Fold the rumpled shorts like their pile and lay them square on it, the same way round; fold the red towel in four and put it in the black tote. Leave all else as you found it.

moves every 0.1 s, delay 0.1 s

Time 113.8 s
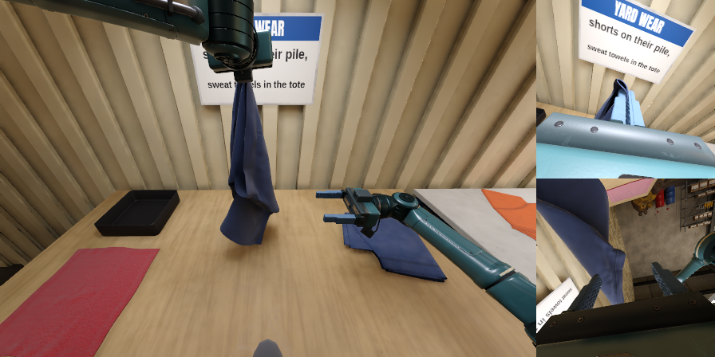C532 R535577348400500500500500400088e613581275 L487496380497520598600492504003e428479283 E500532

L499499500
hold
hold
hold
hold
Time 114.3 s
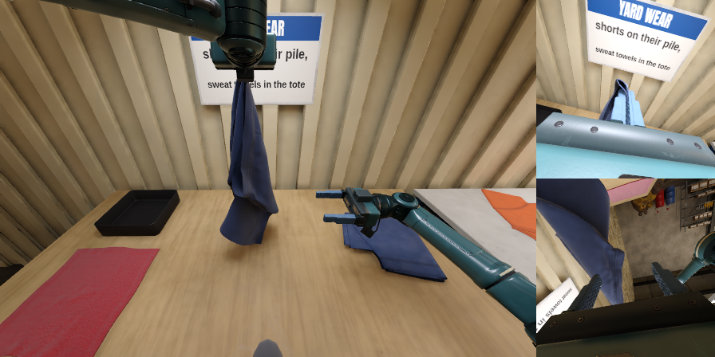C532 R535577348400500500500500400088e613581275 L487497380491522597600500510003e432479283 E500532

hold
hold
hold
hold
hold
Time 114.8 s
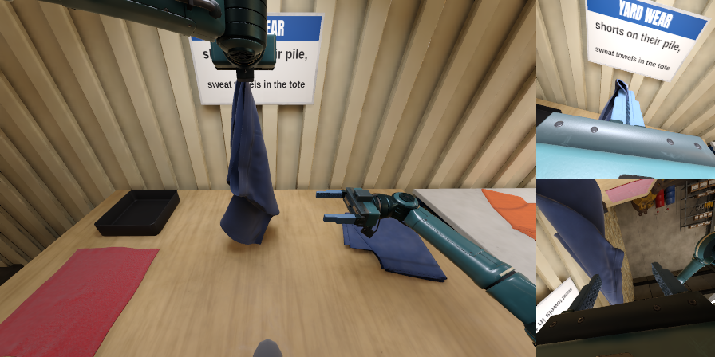C532 R535577348400500500500500400088e613581275 L487497380491522597600500510003e432479283 E500532

hold
hold
hold
hold
hold
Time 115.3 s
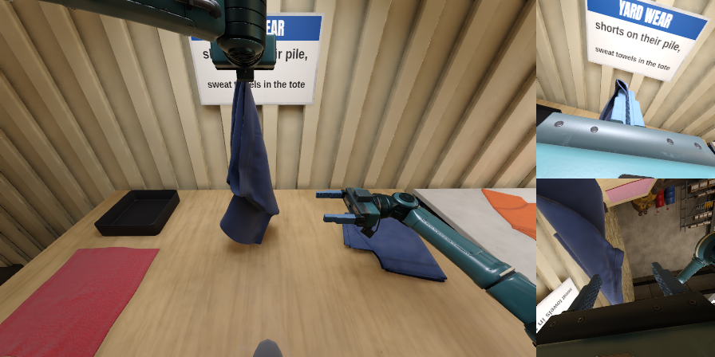C532 R535577348400500500500500400088e613581275 L487497380491522597600500510003e432479283 E500532

hold
hold
hold
hold
hold
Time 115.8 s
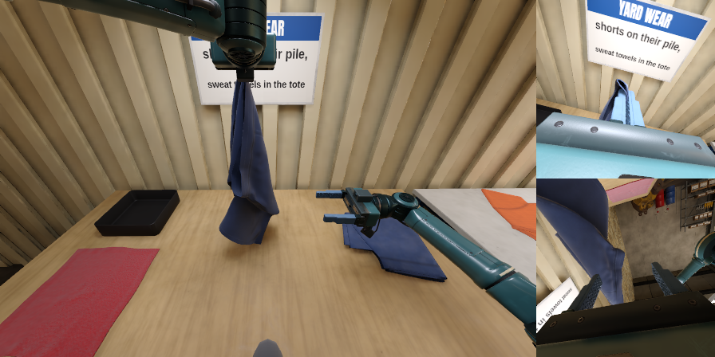C532 R535577348400500500500500400088e613581275 L487497380491522597600500510003e432479283 E500532

hold
hold
hold
hold
hold
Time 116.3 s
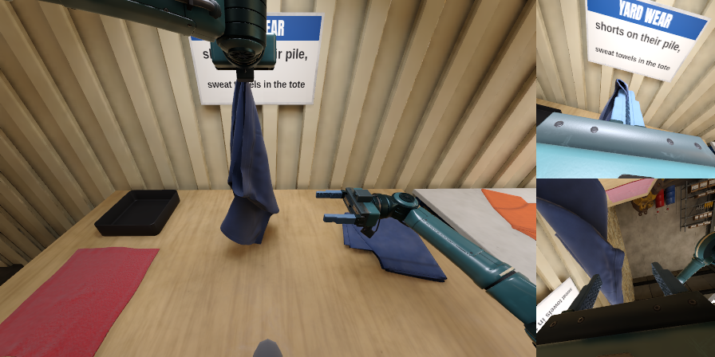C532 R535577348400500500500500400088e613581275 L487497380491522597600500510003e432479283 E500532

hold
hold
hold
hold
hold
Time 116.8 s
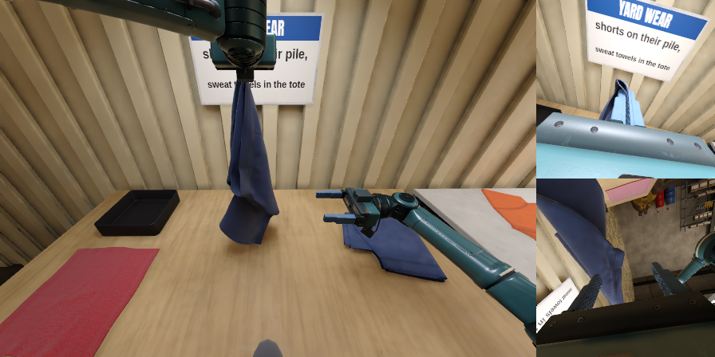C532 R535577348400500500500500400088e613581275 L487497380491522597600500510003e432479283 E500532

hold
hold
R493497498499505496487
R485495496498511493500
R482494494497514492500
R483493494497514492500
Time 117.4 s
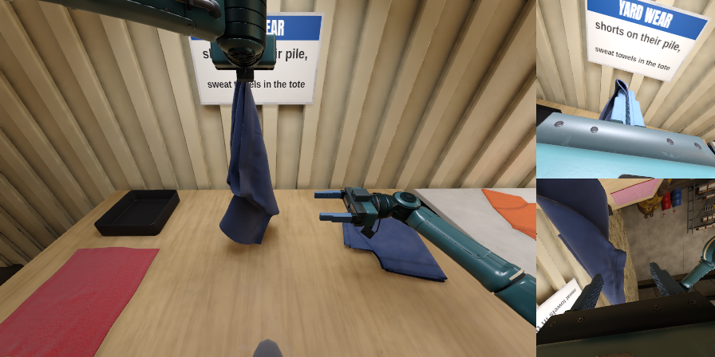C532 R532576347400505508492499400077e615579273 L487497380491522597600500510003e432479283 E500532

R484493495497513493500
R484493495497513493500
R484493495497513493500
R484493495498513493500
R486493495498512494500e508464509
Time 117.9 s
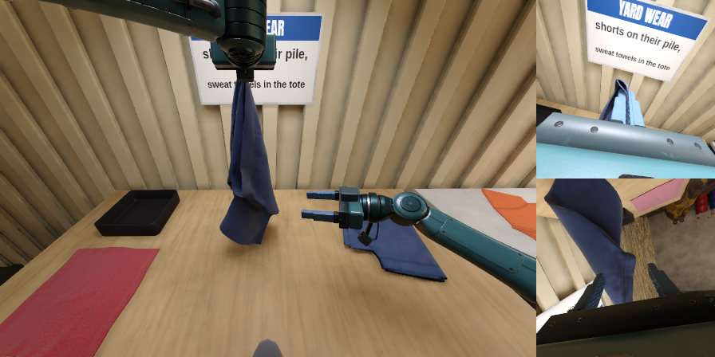C532 R522573345409522534464496407075e624566270 L487497380491522597600500510003e432479283 E500532

R488494494497510495500
R488495493497508495500
R486495493497509494500
R485495494497510493500
R485494495497512493500
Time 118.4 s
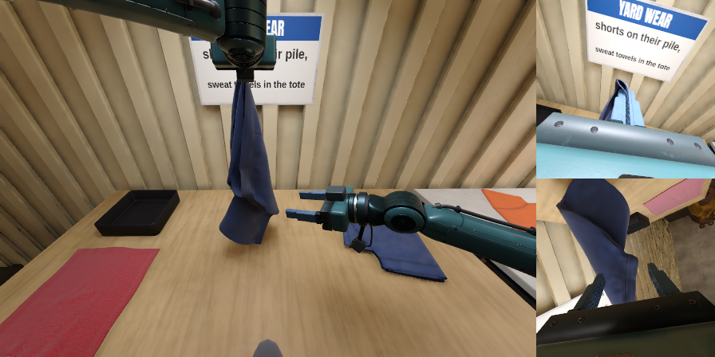C532 R514570342420534550446498416075e623557276 L487497380491522597600500510003e432479283 E500532

R485495495497513493495e482509523
R483495498498515495500e476511528
R480497502500517498500e468517531
R478498504502518500500
R478497504502518500500
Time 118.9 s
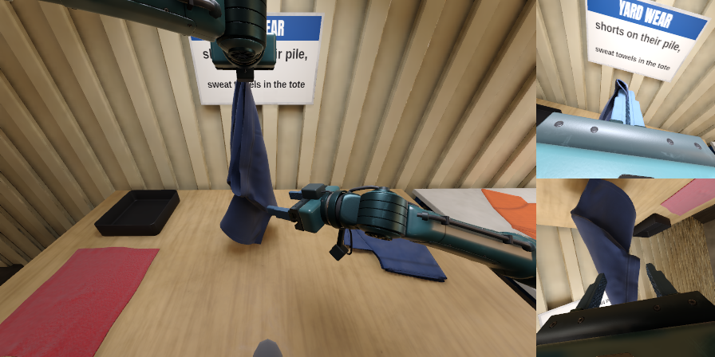C532 R506568341438542566427501431070e613563288 L487497380491522597600500510003e432479283 E500532

R478496503502518500500
R479497503502517500500
R479497503502517500500
R479497503502518499500e446500523
R479496502502518499500
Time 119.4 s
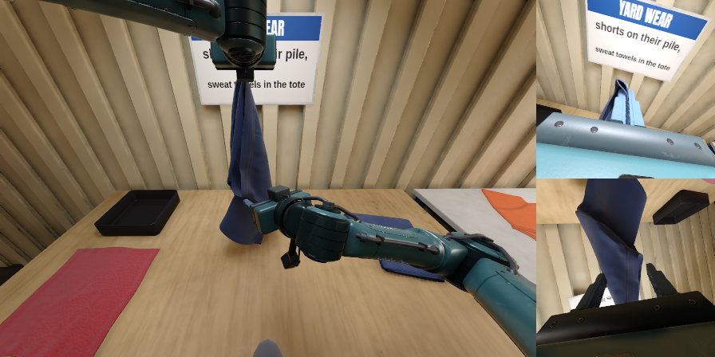C532 R495566342462538584409502458070e587571303 L487497380491522597600500510003e432479283 E500532

R479496502502518500500
R480497502502517500500
R480497501502517500500
R483497501502515500500
R486497500502511500500
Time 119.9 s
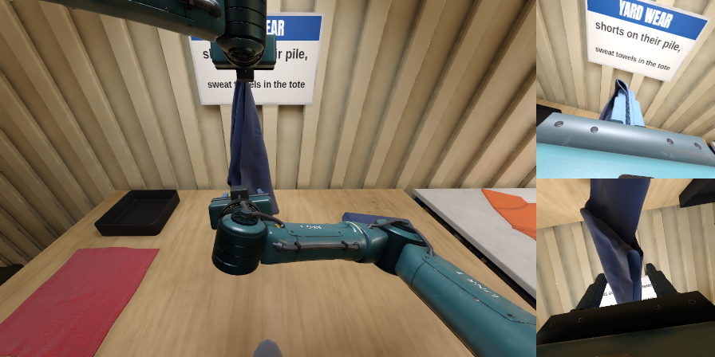C532 R484564343492535593400503491070e558570310 L487497380491522597600500510003e432479283 E500532

R483495499503506501500e465527483
R487496499502507500500e455560459
R497501500500507499500e465551461
R503502501
R503501501
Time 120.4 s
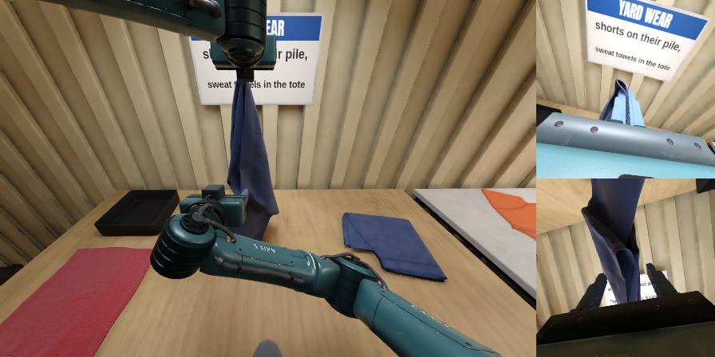C532 R477562343507533594400502507070e538585298 L487497380491522597600500510003e432479283 E500532

hold
hold
hold
hold
R500500500
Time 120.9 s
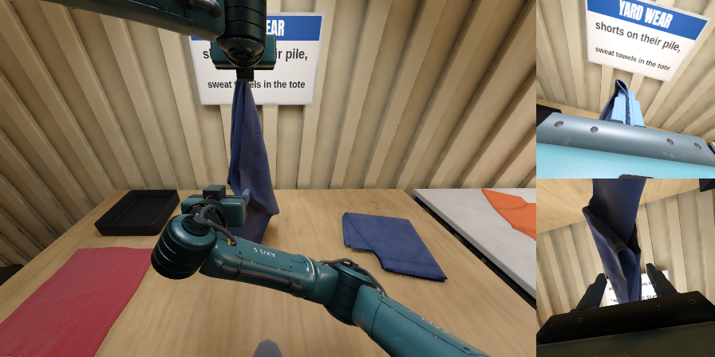C532 R478562343508533594400503507070e538586297 L487497380491522597600500510003e432479283 E500532

hold
hold
hold
R501504511
R502508523
R503511528
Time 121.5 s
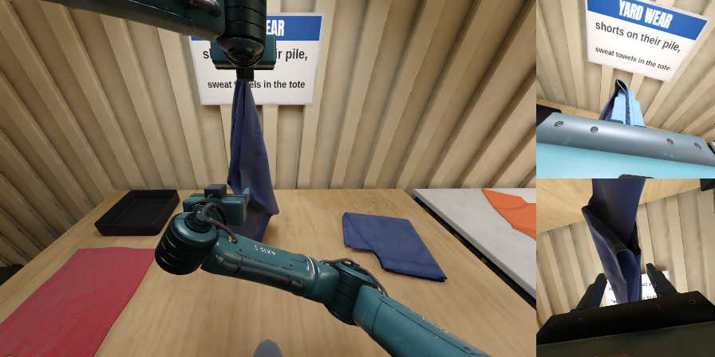C532 R478564347508533594400503507070e538586298 L487497380491522597600500510003e432479283 E500532

R503511528
R503510527
R503509525500500500500
R501505516
hold
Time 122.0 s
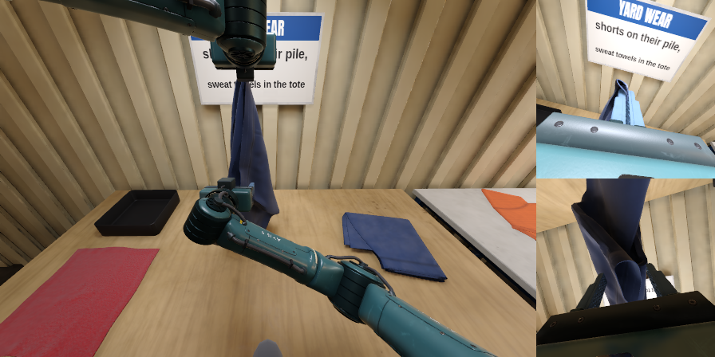C532 R479569361508533594400503508070e542586298 L487497380491522597600500510003e432479283 E500532

hold
hold
hold
hold
R500500500500500500460
R500500500500500500460
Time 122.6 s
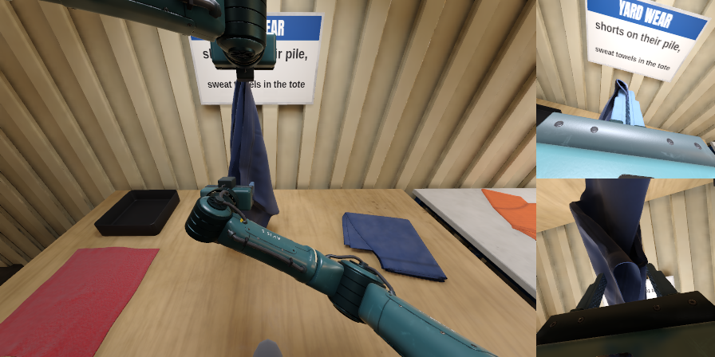C532 R479569361508533594400503508070e542586298 L487497380491522597600500510003e432479283 E500532

R500500500500500500460
R500500500500500500460
R500500499500500500460
R500500499500500500490
R500500500500500500490
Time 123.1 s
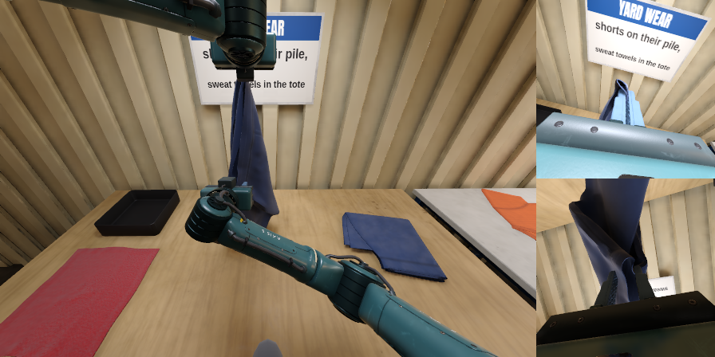C532 R479569361508533594400503508028e542586298 L487497380491522597600500510003e432479283 E500532

R500500500500500500490
R500500500500500500490
R500499500500500500490
R500499500500500500492
hold
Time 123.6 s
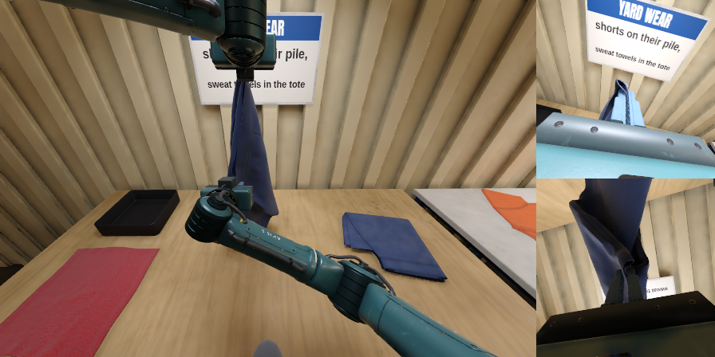C532 R479569361508533594400503508006e542586298 L487497380491522597600500510003e432479283 E500532

R500500499500500500495
hold
hold
hold
hold
hold
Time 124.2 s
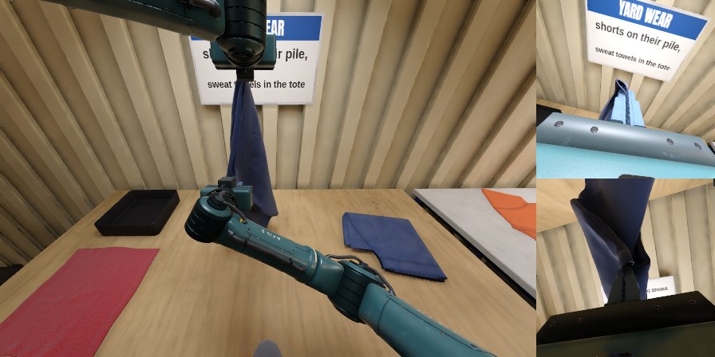C532 R479569361508533594400503508003e542586298 L487497380491522597600500510003e432479283 E500532

hold
hold
hold
hold
hold
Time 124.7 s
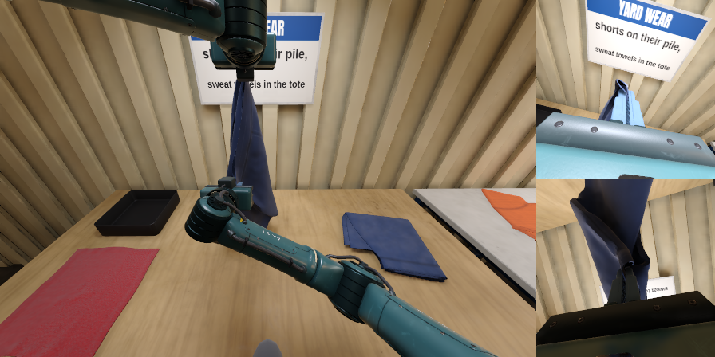C532 R479569361508533594400503508003e542586298 L487497380491522597600500510003e432479283 E500532

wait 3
R511497501499498495500 L490498498497499495500
R521494502497495490500 L481497496495497489500
R526492503496494488500 L477497494494497487500
R526492502496494488500e525492509 L478498494493497487500
R525493502496494488500 L478497495493497487500
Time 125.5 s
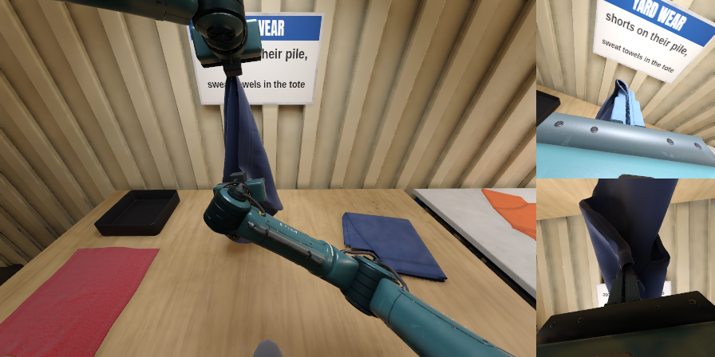C532 R488566362506536593401517500003e548585300 L479496379492531595598486513003e425480282 E500532

R525492502496494487500 L478497495493497487500
R521491502496494487500 L480500495494496486500
R518489502495493487500 L483503495495495486500
R516489502494492487500 L485505496496494487500e489502496
R516488501495492487500 L486505496496494487500
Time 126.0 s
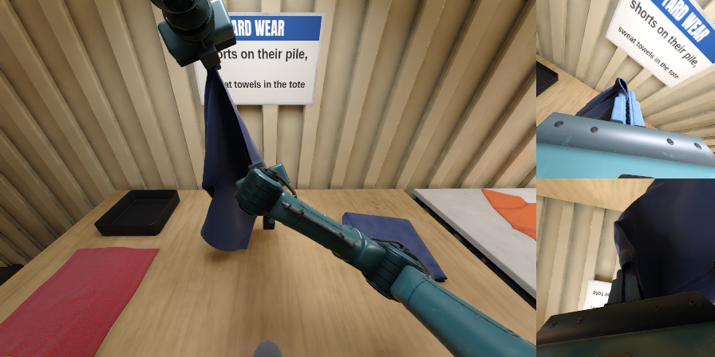C532 R499562363503543590409539485003e560581304 L469497376495543590590464523003e415482280 E500532

R517488501495493488500 L487504495496494486500
R517488501495493487500 L486504495496494486500
R516488501495492487500 L485504496496494486500
R516488501494492487500 L486505496496494486500
R515486502495492488500 L488507496496494487500
